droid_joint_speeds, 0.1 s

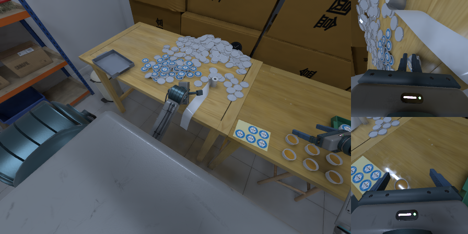R joints 19 28 98 60 -75 142, 655 -305 78, 56 54 -63, 71 -71 2, 110. L joints 5 1 117 -7 -72 -65, 601 272 33, 75 14 -65, -57 -36 -74, 12. Torso joints 655. Camera 112 37 602, 45 30 -84, 55 -84 0

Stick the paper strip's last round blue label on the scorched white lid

[0.00, 0.00, 0.00, 0.00, 0.00, 0.00, 0.00, 0.03, -0.10, -0.02, -0.07, 0.00, -0.05, 0.89, 0.000]
